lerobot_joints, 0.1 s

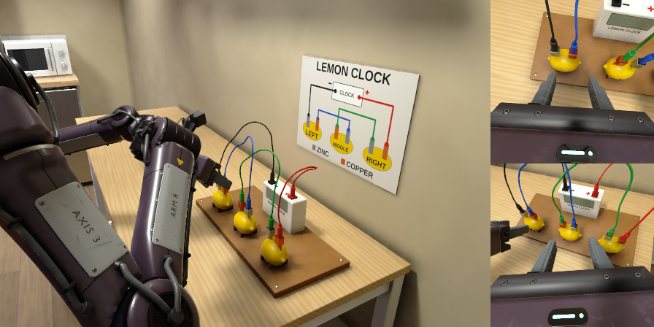R joints 15 41 -31 135 -49 -71 92, 481 -110 226, 75 13 -65, 17 -99 0, 50. L joints 22 25 -38 109 -40 -71 76, 553 59 145, 63 -11 -77, -16 -99 0, 50. Torso joints 811. Base. Camera 58 -684 574, 61 69 -40, 75 -66 0
{"right_j1.pos": 14.6, "right_j2.pos": 41.2, "right_j3.pos": -31.1, "right_j4.pos": 134.8, "right_j5.pos": -49.2, "right_j6.pos": -71.2, "right_j7.pos": 91.5, "right_grip.pos": 46, "left_j1.pos": 22.3, "left_j2.pos": 25.0, "left_j3.pos": -37.9, "left_j4.pos": 108.7, "left_j5.pos": -40.2, "left_j6.pos": -70.9, "left_j7.pos": 76.0, "left_grip.pos": 46, "t1.pos": 810.9, "forward.pos": 0.0, "left.pos": 0.0, "turn_left.pos": 0.0}

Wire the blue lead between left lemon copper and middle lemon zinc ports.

{"right_j1.pos": 14.3, "right_j2.pos": 41.4, "right_j3.pos": -31.2, "right_j4.pos": 135.6, "right_j5.pos": -49.1, "right_j6.pos": -71.6, "right_j7.pos": 91.7, "right_grip.pos": 46, "left_j1.pos": 21.9, "left_j2.pos": 25.3, "left_j3.pos": -37.9, "left_j4.pos": 109.6, "left_j5.pos": -40.1, "left_j6.pos": -71.2, "left_j7.pos": 76.2, "left_grip.pos": 46, "t1.pos": 811.0, "forward.pos": -40.7, "left.pos": 9.5, "turn_left.pos": -0.1}
